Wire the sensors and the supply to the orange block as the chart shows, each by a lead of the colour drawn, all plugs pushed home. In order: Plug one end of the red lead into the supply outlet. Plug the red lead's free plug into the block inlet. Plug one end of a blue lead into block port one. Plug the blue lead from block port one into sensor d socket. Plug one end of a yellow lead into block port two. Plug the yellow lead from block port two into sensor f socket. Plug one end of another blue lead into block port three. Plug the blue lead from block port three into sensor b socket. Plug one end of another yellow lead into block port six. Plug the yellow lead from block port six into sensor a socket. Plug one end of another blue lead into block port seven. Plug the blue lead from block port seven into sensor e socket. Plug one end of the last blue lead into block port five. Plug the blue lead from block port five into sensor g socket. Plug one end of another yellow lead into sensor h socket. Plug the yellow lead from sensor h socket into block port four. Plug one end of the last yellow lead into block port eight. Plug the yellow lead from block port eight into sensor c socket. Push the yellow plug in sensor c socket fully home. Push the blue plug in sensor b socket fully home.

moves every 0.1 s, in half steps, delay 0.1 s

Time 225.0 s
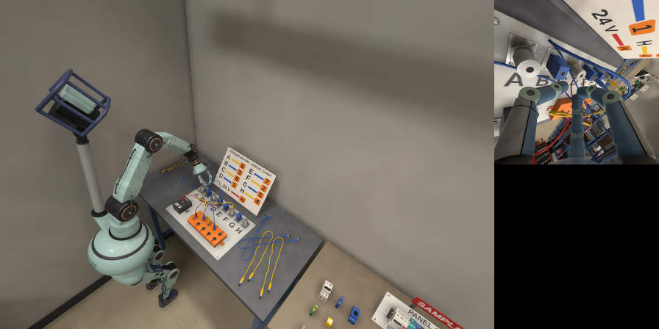C539 R459766520549576456556435449011t500477647i506505644m493506645e393664490

hold
hold
R500478500t500502500i512505503m488505502
R498454502502500502500
R488430508510500510500i511505502
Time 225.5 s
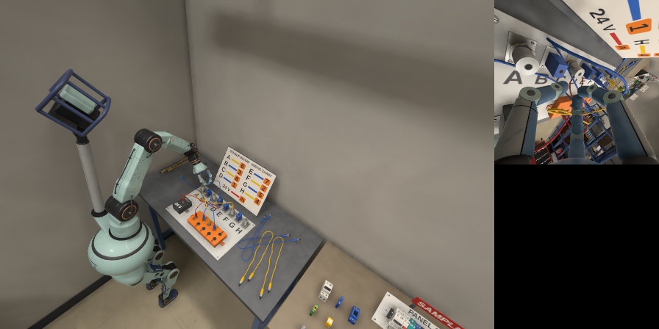C539 R459761520548576457556435449020t500478647i513508646m486509646e391662488

R477416516522502522500
R458426529536504535500i502501500
R441446542545506545500
R427468552548504548500
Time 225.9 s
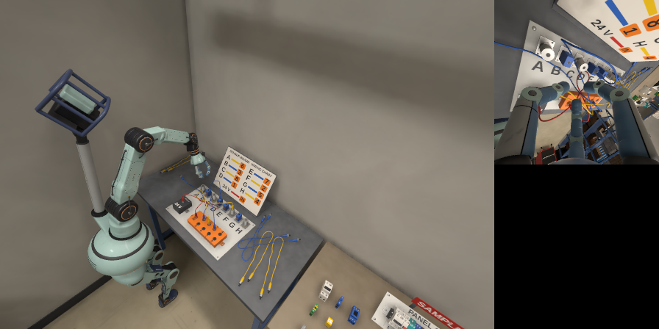C539 R449747526527593476567464435027t500479647i518511647m481511647e386654476

R418484560548504548500
R413496561546506547500
R413504563548506548500
R418518560548504548500
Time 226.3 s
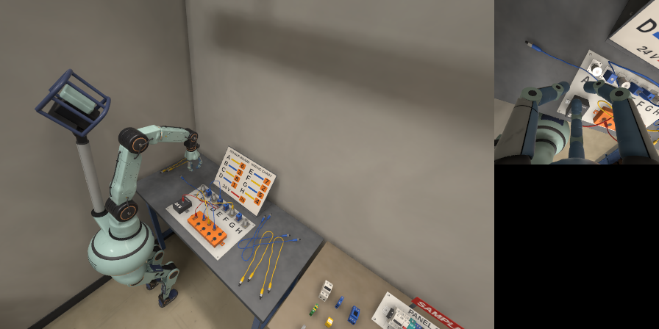C539 R430745541493599510569512429027t500479647i518511647m481511647e383652470

R423536555547504545500
R439566544543504543500
R455590532539504540500
R469602523536506535500
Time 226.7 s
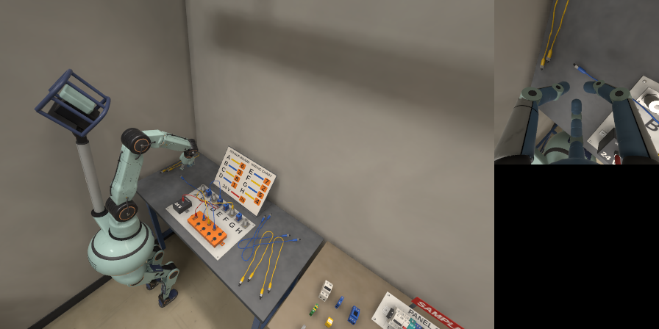C539 R415758551464584540557554438027t500479647i518511647m481511647e389655474

R477604516531506530500
R486590510519504518500
R491570506509502508500
R493548505
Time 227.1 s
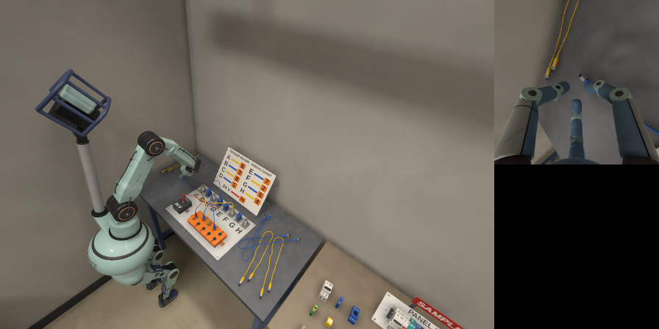C539 R411776554454571553547570446027t500479647i518511647m481511647e400664483

R495532503
R498516500
hold
R500502500
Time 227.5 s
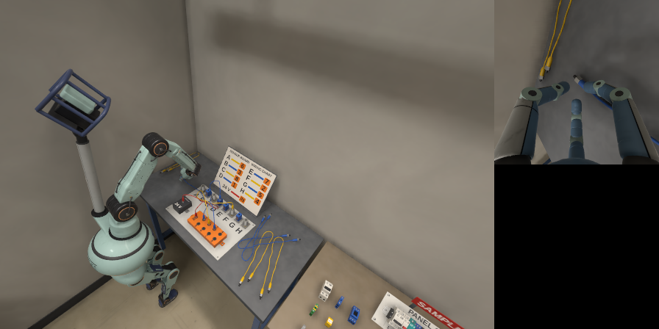C539 R410780555453571553546571446027t500479647i518511647m481511647e402666485

hold
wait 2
R492514509500496500500
R487530516500494500500
R489532516500496500500
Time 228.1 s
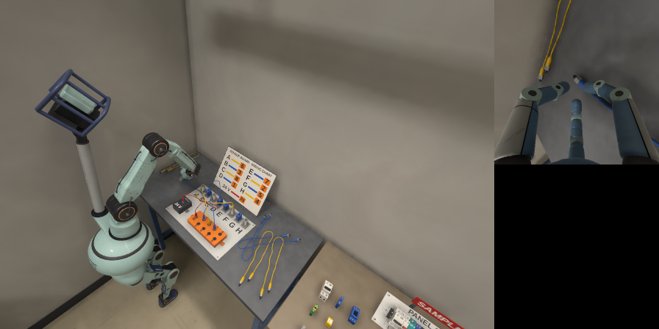C539 R409782556453571552547570447027t500479647i518511647m481511647e403668488

R492528509
R495522503
R497520504
R497516504
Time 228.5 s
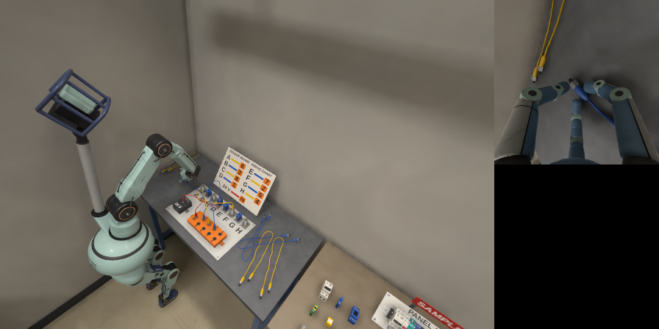C539 R408788558452571552548571448027t500479647i518511647m481511647e405672491

R498512502
hold
R498506502i501503501m500503501
Ri501504501
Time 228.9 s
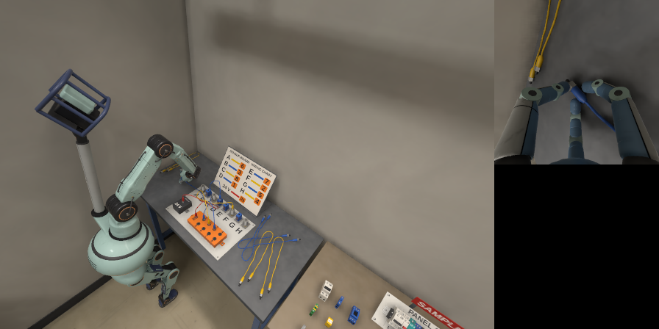C539 R407790558452571552548571448024t500479647i518508646m482508646e405672491

Ri501505502m500504502
Rt500496500i490497501m510497501
Ri484494495m516494495
Ri486495495m513495495
Ri491500496m509499496
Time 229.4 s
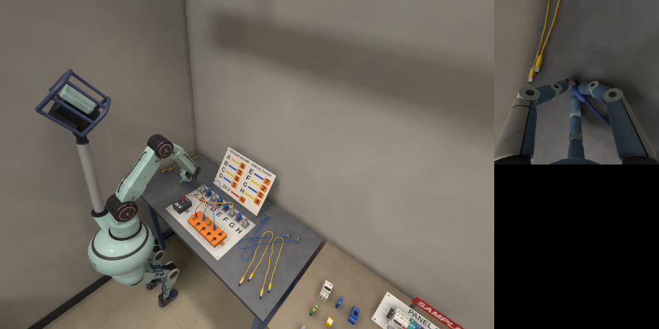C539 R407790558452571552548571448018t500475647i512504646m487504646e405673491

Rm509501497
hold
hold
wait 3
R500490500
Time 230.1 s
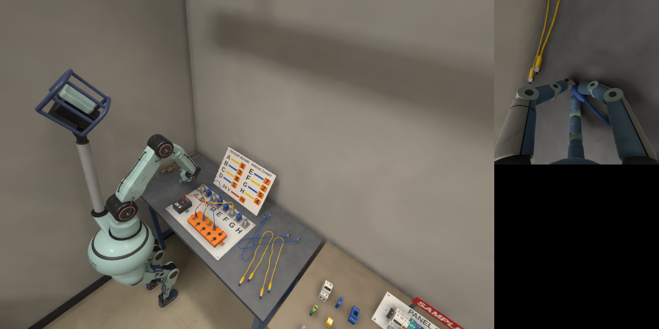C539 R407790558452571552548571448018t500475647i513504646m487504646e405673491

R500478500
R500462500
R500446500
R500424498493498493500
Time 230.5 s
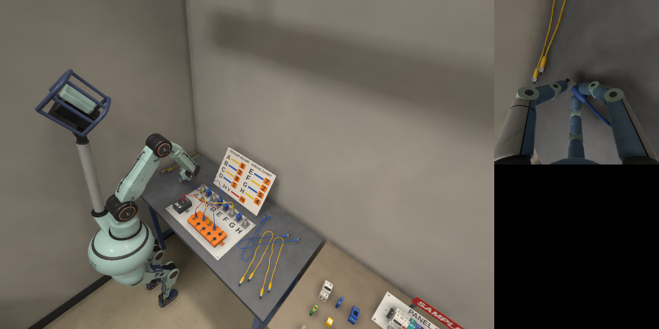C539 R407784558452571552548570448019t500475647i513505646m487505646e402668488

R503408496485496483500
R509404485477494471500
R522414471470494466500
R539426452467496461500
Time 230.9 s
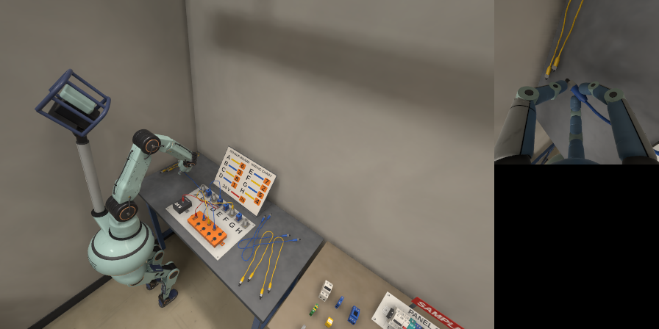C539 R409765556463584540560555441019t500475647i513505646m487505646e389656477

R552442438468496462500
R560448430468494464500
R567454425468494464500
R573458422468494464500
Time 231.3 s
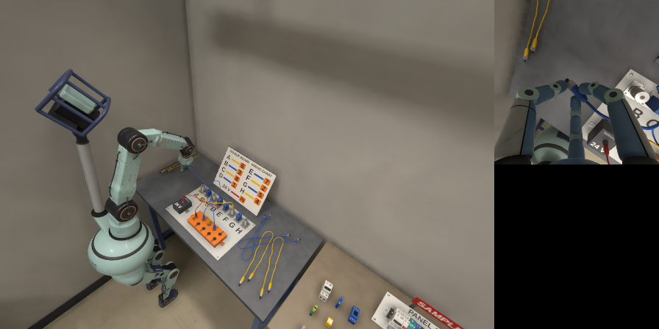C539 R421752541488597519573522435019t500475647i513505646m487505646e381650468

R575466424466496463500
R582486432467496461500
R586508443465494461500
R585536459465494459500
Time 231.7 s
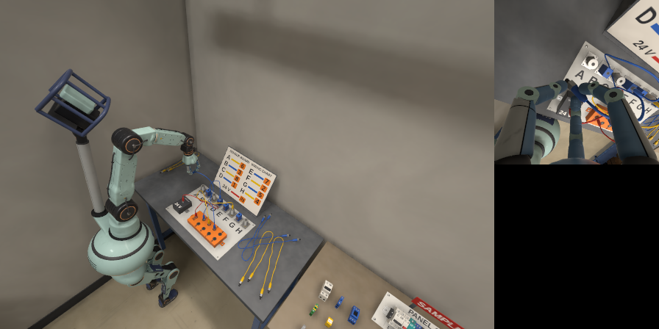C539 R439747525515599496576486436019t500475647i513505646m487505646e381650467

R578558474465494459500
R561564487465494459500
R547560497465494459500
R526550501467494461500
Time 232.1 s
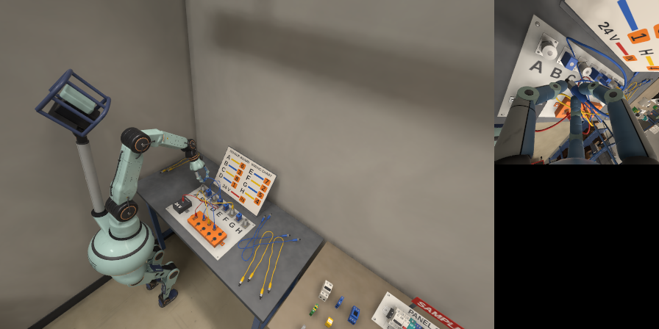C539 R456758520544586474568449447019t500475647i513505646m487505646e388656479

R510540502472494466500
R502530500482496478500
R500526500
hold
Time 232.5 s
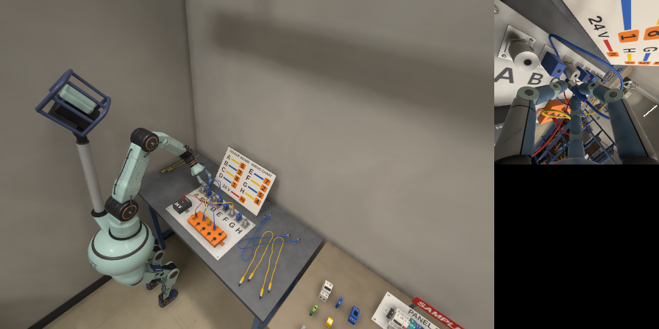C539 R459765520560570462557429459019t500475647i513505646m487505646e390661488

R500506498
hold
hold
hold
R499504504
